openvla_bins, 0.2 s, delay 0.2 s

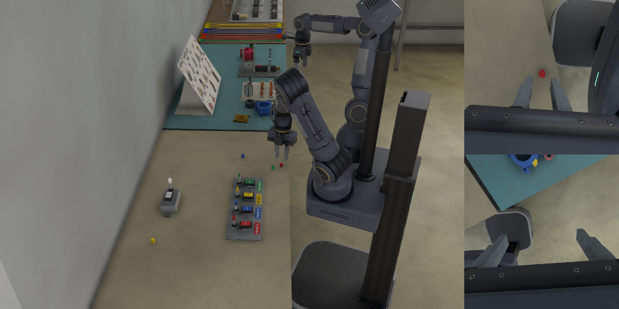R 318 -394 2201, 3 82 57, 43 -52 74, 110. L 204 5 1963, 2 83 56, 90 23 -37, 28. Base. Camera 1177, -3 -82 -57

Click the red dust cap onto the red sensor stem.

128 128 128 128 128 128 255 128 130 129 128 128 128 65 128 128 128
